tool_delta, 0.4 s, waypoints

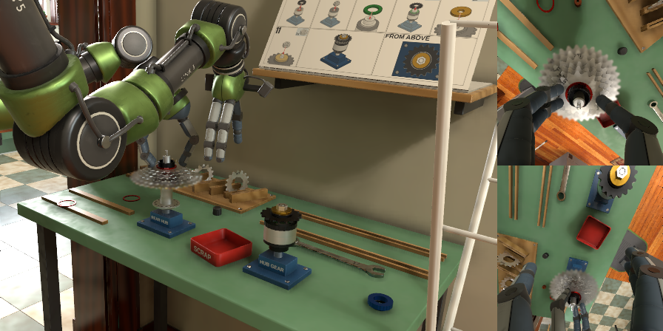R -30 235 936, 0 100 0, -27 0 -96, 126, tips 0 -75 146, 12 74 147, -12 74 147. L -155 289 1002, 0 100 0, 100 0 8, 47, tips 0 32 145, 12 -32 147, -12 -32 147. Base. Camera 435, 1 28 96, 100 -5 0

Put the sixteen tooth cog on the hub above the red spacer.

R500500500500500500500i500500500m500500500 L501501487500500501501t500500500i500500500m500500500 B500500500
